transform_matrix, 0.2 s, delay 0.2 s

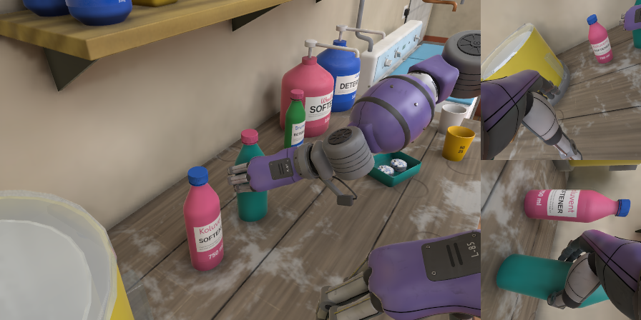R 697 -226 112, 48 -65 -59, 80 60 0, 60, tips 13 12 124, 21 85 125, 4 89 125, -12 89 122. L 476 129 234, 0 0 -100, -100 0 0, 96, tips 15 12 123, 21 -106 124, 4 -106 125, -13 -107 122. Camera 558 337 547, 24 -80 -55, -96 -27 -3
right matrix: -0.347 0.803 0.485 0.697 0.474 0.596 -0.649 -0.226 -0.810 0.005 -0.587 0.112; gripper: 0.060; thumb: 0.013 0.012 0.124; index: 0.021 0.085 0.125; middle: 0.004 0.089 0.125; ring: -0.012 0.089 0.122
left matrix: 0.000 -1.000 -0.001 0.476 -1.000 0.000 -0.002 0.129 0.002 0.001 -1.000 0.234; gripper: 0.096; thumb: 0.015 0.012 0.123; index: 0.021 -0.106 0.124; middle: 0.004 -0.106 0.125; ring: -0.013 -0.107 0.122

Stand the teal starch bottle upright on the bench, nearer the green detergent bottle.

right matrix: -0.347 0.803 0.485 0.697 0.472 0.596 -0.649 -0.226 -0.811 0.004 -0.586 0.112; gripper: 0.063; thumb: 0.013 0.011 0.124; index: 0.021 0.086 0.125; middle: 0.004 0.090 0.125; ring: -0.012 0.090 0.122
left matrix: 0.000 -1.000 0.000 0.476 -1.000 0.000 -0.002 0.129 0.002 0.000 -1.000 0.234
